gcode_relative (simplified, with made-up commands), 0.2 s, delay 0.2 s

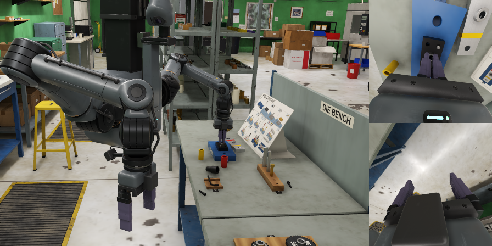R 353 -497 262, 0 0 -100, 0 -100 0, 94. L 197 606 73, 0 0 -100, 86 50 0, 9. Base. Camera 764 -1159 730, -39 87 -29, 91 42 3

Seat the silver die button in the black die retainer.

T2 G91 G1 X0.1 Y0.2 Z-8.9 A0.0 B0.0 C0.0 S9.4
